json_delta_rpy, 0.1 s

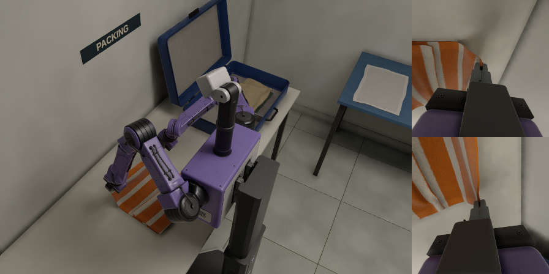R 461 -171 145, 43 5 -90, 90 -10 43, 3. L 508 134 139, 40 -18 -90, 90 -9 42, 4. Base. Camera -319 884 1535, 32 -64 -70, -87 -49 5

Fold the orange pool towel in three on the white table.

{"left": {"grip": 0.03}, "base": {"forward": -2.1, "left": 0.0, "turn_left": 0.0}}
